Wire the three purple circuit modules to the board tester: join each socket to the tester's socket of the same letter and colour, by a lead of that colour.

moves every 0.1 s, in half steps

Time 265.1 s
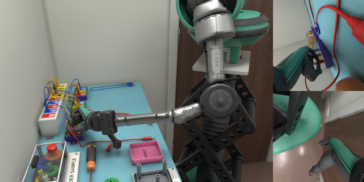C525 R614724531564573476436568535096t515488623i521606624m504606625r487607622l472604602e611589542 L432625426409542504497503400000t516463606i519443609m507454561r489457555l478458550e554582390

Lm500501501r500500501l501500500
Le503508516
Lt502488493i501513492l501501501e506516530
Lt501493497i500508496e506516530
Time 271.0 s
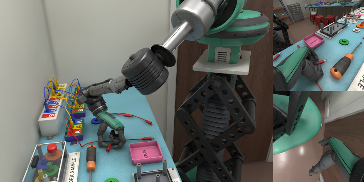C525 R614724531564573476436568535096t515488623i521606624m504606625r487607622l472604602e611589542 L472637408489589455403500524008t518469606i518436607m506456574r490460566l478461560e502557387

Lt500498501i500502501
L500504500500498500500t500496501i501504501
Li500505500
Lt499497500i500505500
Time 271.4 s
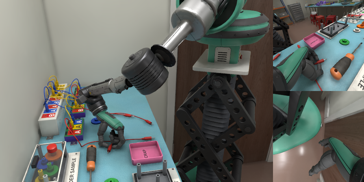C525 R614724531564573476436568535096t515488623i521606624m504606625r487607622l472604602e611589542 L472637408489589455403500523003t519466606i518440608m506456574r490460566l478461560e502557387

Lt499498500i500505500
Lt499502500i500501500
Lt499500499i500502499m500500499r500500499l501500499
Lt500496497i501504497m500500497r500500497l501500497
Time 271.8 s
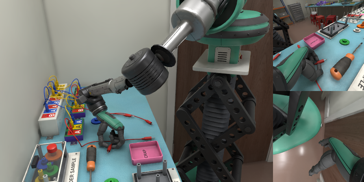C525 R614724531564573476436568535096t515488623i521606624m504606625r487607622l472604602e611589542 L472637408489589455403500523002t518466606i518442607m507456574r490460565l479461559e502557387

Lt500495497
Lt500495498i501504498m500500497r500500497l501500497
Lt500495499i501505499m500500497r500500497
Lm500500497l501500498
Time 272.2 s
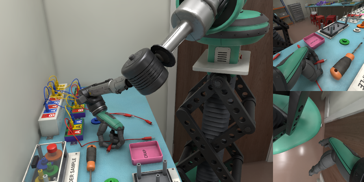C525 R614724531564573476436568535096t515488623i521606624m504606625r487607622l472604602e611589542 L472637408489589455403500523000t519465605i519443607m507456569r490460561l479461556e502557387

Lt500494498i501506498m500500497r500500497l500500498
L500500498
L500490498502500500500m500500497r500499497l500500498
L500478500504498502500
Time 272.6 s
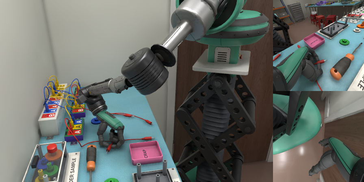C525 R614724530564573476436568535096t515488623i521606624m504606625r487607622l472604602e611589542 L472636408489589456403500523000t518465606i519444607m507456566r490460558l479461553e502557386

L496462504508492507500t500496499i500504499m500500497r500499498l500499498
L493450508515486511500t501498499i500502499m500499498r500499499
L489442515523478516500m500499500r499498500l500499500
L483440521529472520500
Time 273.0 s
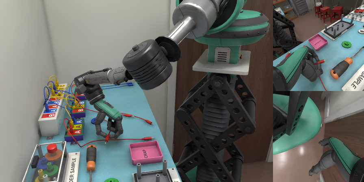C525 R614724531564573476436568535096t515488623i521606624m504606625r487607622l472604602e611589542 L470627410486592464401490513001t518465606i519443608m507455564r490459557l478460552e504550379

L476440530535470522500t500496498i500504498
L469442540539468523500t500495498m500500499r500499499l500499499
L465446548538466525500i501505498
L462454554538466525500t501494498
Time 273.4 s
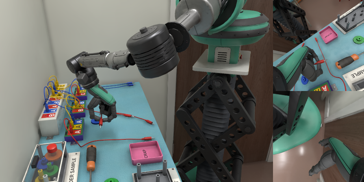C525 R614724531564573476436568535096t515488623i521606624m504606625r487607622l472604602e611589542 L463614421474596487406472482001t518465606i519443608m507455564r490457557l478458552e507540371

L462462558538466525500i501506497m500500499r500500499
L458468559538466525500t501494497
L456474559538466525500t501493497i501507496
L456478561540466527500
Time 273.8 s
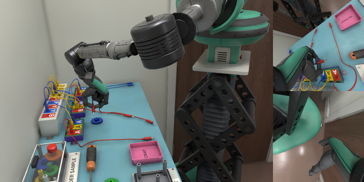C525 R614724531564573476436568535096t515488623i521606624m504606625r487607622l472604602e611589542 L453607434458591504420465451000t518465606i519443608m507455563r490457556l478458551e509534368

L456482561540466527500
L456488563540466527500
L454494565538466527500
L454498565538466527500
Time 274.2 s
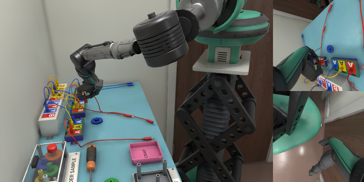C525 R614724530564573476436568535096t515488623i521606624m504606625r487607622l472604602e611589542 L443604448440578515442469425000t518465606i519443608m507455563r490457556l478458551e510532366

L452502565538466527500
L450508563538466527500e497540514
L450518561540466527500e499558522
L452526561538466527500
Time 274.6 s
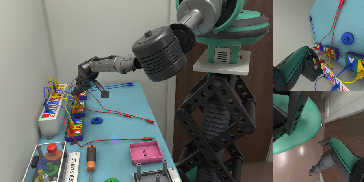C525 R614724531564573476436568535096t515488623i521606624m504606625r487607622l472604602e611589542 L433605459425563517464482408000t518465606i519443608m507455563r490457556l478458551e510541369

L461536552534470524500
L470542536531474522500
L481546519523480518500
L489544507517484513500
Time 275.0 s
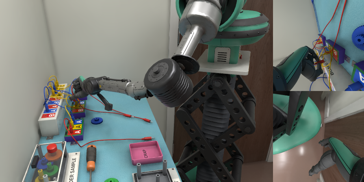C525 R614724531564573476436568535096t515488623i521606624m504606625r487607622l472604602e611589542 L426614467413547514485500401000t518465606i519443608m507455563r490457556l478458551e517562378

L496536502509490509500t500494497i501506497
L500528500504494504500t500495498i501505498
L500514500t500497499i501503499
Lm500500501r500500501l501500501
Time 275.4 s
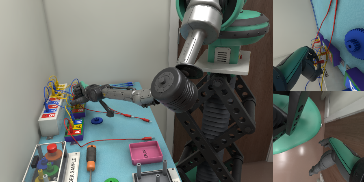C525 R614724531564573476436568535096t515488623i521606624m504606625r487607622l472604602e611589542 L425618467411544512489503401001t518465606i519443608m507455563r490457556l478458551e521569382

Lm500500502r500500502
Li500504498l501501501
hold
hold
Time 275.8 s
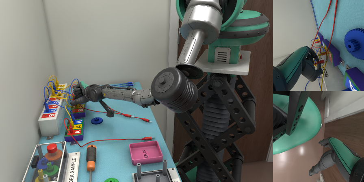C525 R614724531564573476436568535096t515488623i521606624m504606625r487607622l472604602e611589542 L425618467411544512489503401001t518465606i518443608m507455565r490457558l479459553e521569382

hold
L502506502
L504512502
L504512502
L502508500
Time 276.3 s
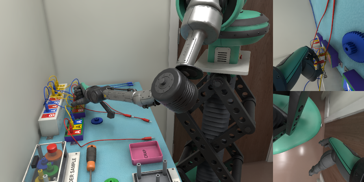C525 R614724531564573476436568535096t515488623i521606624m504606625r487607622l472604602e611589542 L426620468411544512488503401001t518465606i518443608m507455565r490457558l479459553e521570382

L500510500
L500510500
L500506500
hold
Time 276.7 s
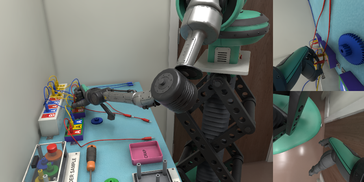C525 R614724530564573476436568535096t515488623i521606624m504606625r487607622l472604602e611589542 L426622468411544512488503401001t518465606i518443608m507455565r490457558l479459553e521570383

hold
hold
hold
L498508498t500494497i501506497m500501502r500501501l500500501
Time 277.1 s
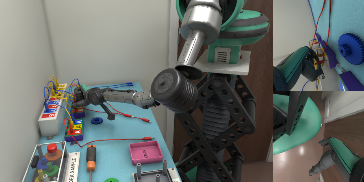C525 R614724531564573476436568535096t515488623i521606624m504606625r487607622l472604602e611589542 L426622468411544512488503401001t518465606i518443608m507455565r490457558l479459553e521570383

L498514496t501490495i502510495m500500501r500501500
L498518496t501489494i502511493m500500499r500500499l500499499
L500520496t503487493i503513492m500499498r500499498
L498522496t503484491i504515490
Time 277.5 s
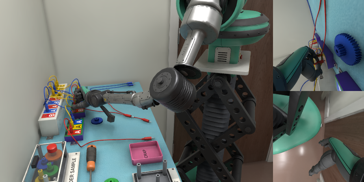C525 R614724531564573476436568535096t515488623i521606624m504606625r487607622l472604602e611589542 L426624467411544512488504401000t517464606i518444608m507455565r490458557l478459552e520569383

L500526496t503482490i504517489m500500498l500500499
L502530496t504480488i505519487r500500499
L502534496t505479487i505521485m500500499
L500528496t505478485i505522483
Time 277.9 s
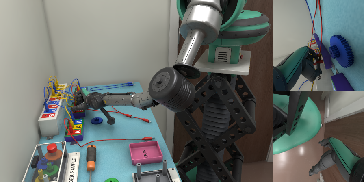C525 R614724531564573476436568535096t515488623i521606624m504606625r487607622l472604602e611589542 L426626467410543512488504401000t515463605i518443608m507455563r490457556l478459551e519570384

Lt506478486i505522484
hold
hold
L500516496
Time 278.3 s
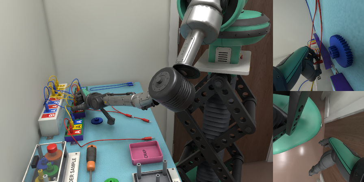C525 R614724530564573476436568535096t515488623i521606624m504606625r487607622l472604602e611589542 L426626467411543512488504401000t515463605i518443608m507455563r490457556l478459551e519570384

L500508498
L500502498
L500496500
hold
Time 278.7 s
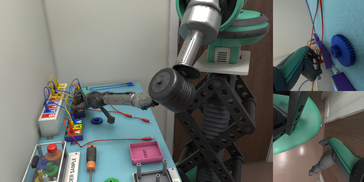C525 R614724531564573476436568535096t515488623i521606624m504606625r487607622l472604602e611589542 L426625467411544512488503401000t516463606i519443608m507455563r490457556l478459551e520570384

hold
Lt504481488i504520487r500499499l500499499
Lt503485491i503516490m500499498r500499498
Lt503487493i503514492
Lt502491495i501509494m500500502r500501502l501501501
Lt501499499i500500498m500501505r500501504l501503504
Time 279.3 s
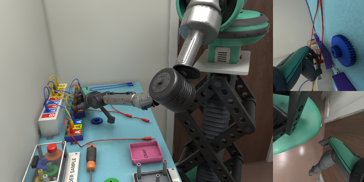C525 R614724531564573476436568535096t515488623i521606624m504606625r487607622l472604602e611589542 L426625467411544512488503401000t516464606i518443608m507454562r490457555l478458550e520570384

Lt501505501i499494499m500501509r500502507l501503508
Lt501507502i499493500l500501505
Lt501507502i499494500l500500503
Lt501502500i500498501m499500502r500500502l500500502
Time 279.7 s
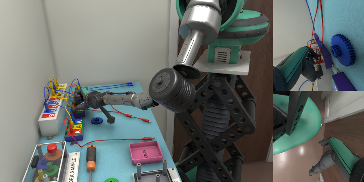C525 R614724531564573476436568535096t515488623i521606624m504606625r487607622l472604602e611589542 L426625467411544512489503401009t517470607i518436608m507456570r490459562l478461557e520570384

L502498500t500500499m499501504r500500502
L504498500t500499499i500501500m500500502r500500502l501500502
L514490499m500500502r500500502
L528478496498502496500
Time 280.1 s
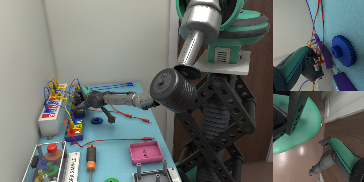C525 R614724531564573476436568535096t515488623i521606624m504606625r487607622l472604602e611589542 L427624467411544512488503401009t518470606i518436608m506456573r490459565l479461559e521570383

L541460491495504486500r500501501
L547444489490508475500r500501501e505458454
L557436488486510465500e485434447
L567436486483512457500e467410446
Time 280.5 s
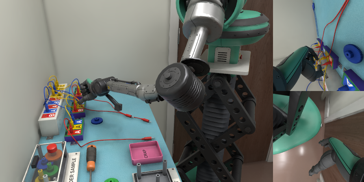C525 R614724530564573476436568535096t515488623i521606624m504606625r487607622l472604602e611589542 L435616465418556513485500401009t518470606i518436608m506456574r490460566l479461560e523562374

L579442485479514451500e461396451
L587448482479516449500e462396463
L596462478479516449500
L600476476477514448500
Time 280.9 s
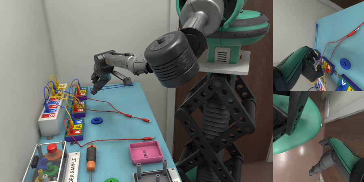C525 R614724531564573476436568535096t515488623i521606624m504606625r487607622l472604602e611589542 L456605461446584509472492404009t518470606i518436608m506456574r490460566l479461560e516541366

L600488476477514446500
L598500478479514447500
L596514478479516447500
L594528478479516449500
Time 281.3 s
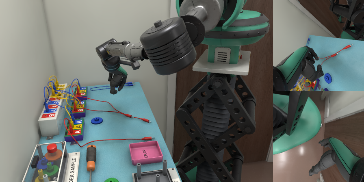C525 R614724531564573476436568535096t515488623i521606624m504606625r487607622l472604602e611589542 L478605456481598499459491409009t518470606i518436608m506456574r490460566l479461560e514537365

L590544480477514448500
L583556481477514448500
L567568486479514451500
L551574491481512455500
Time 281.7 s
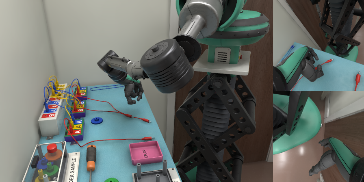C525 R614724531564573476436568535096t515488623i521606624m504606625r487607622l472604602e611589542 L497617451516597484447494416009t518470606i518436608m506456574r490460566l479461560e514550371

L530570496484510463500
L516558499488508471500
L508544501493506484500
L504532500497504492500
